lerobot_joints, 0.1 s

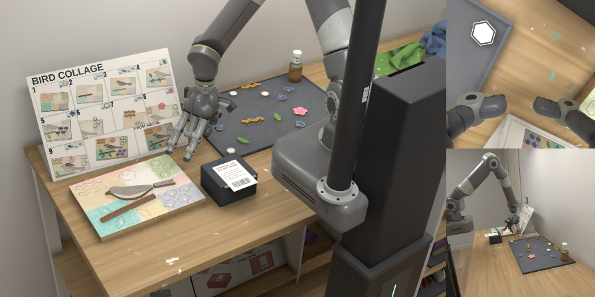R joints 17 42 35 118 -48 37 -76, 507 119 60, -2 5 -100, -37 93 6, 28, tips 0 -27 158, 30 122 159, 0 24 160, -30 123 159. Torso joints 849. Base. Camera -720 960 1136, 64 -48 -60, -58 -81 3
{"j1.pos": 16.7, "j2.pos": 42.1, "j3.pos": 34.6, "j4.pos": 118.4, "j5.pos": -48.3, "j6.pos": 36.9, "j7.pos": -76.1, "grip.pos": 18, "thumb_x.pos": 0.0, "thumb_y.pos": -27.1, "thumb_z.pos": 157.5, "index_x.pos": 30.3, "index_y.pos": 122.3, "index_z.pos": 159.2, "middle_x.pos": 0.0, "middle_y.pos": 24.3, "middle_z.pos": 160.2, "ring_x.pos": -30.3, "ring_y.pos": 122.6, "ring_z.pos": 158.8, "t1.pos": 849.1, "forward.pos": 0.0, "left.pos": 0.0, "turn_left.pos": 0.0}

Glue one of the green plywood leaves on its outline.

{"j1.pos": 22.7, "j2.pos": 41.2, "j3.pos": 33.7, "j4.pos": 119.5, "j5.pos": -47.8, "j6.pos": 36.0, "j7.pos": -79.5, "grip.pos": 19, "thumb_x.pos": 0.0, "thumb_y.pos": -27.3, "thumb_z.pos": 157.6, "index_x.pos": 30.3, "index_y.pos": 125.3, "index_z.pos": 156.2, "middle_x.pos": 0.0, "middle_y.pos": 24.4, "middle_z.pos": 160.1, "ring_x.pos": -30.3, "ring_y.pos": 124.8, "ring_z.pos": 156.4, "t1.pos": 849.1, "forward.pos": 0.2, "left.pos": 0.0, "turn_left.pos": 0.0}
